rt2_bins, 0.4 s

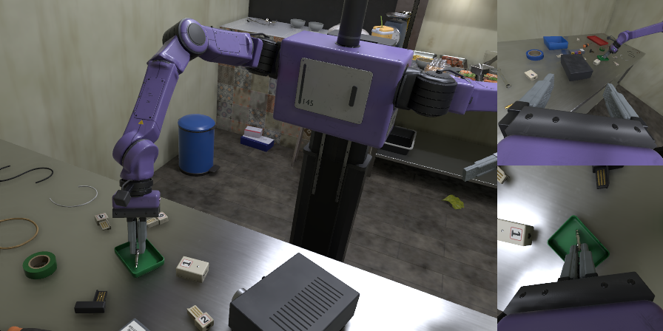R 676 -219 27, 30 21 -93, 58 -82 0, 8. L 383 403 258, 69 -66 -30, -69 -72 3, 94. Base. Camera 1171 274 645, -78 -38 -51, -47 88 7

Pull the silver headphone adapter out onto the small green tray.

0 128 128 127 128 129 128 207 128 128 128 128 128 128 0 128 128 128
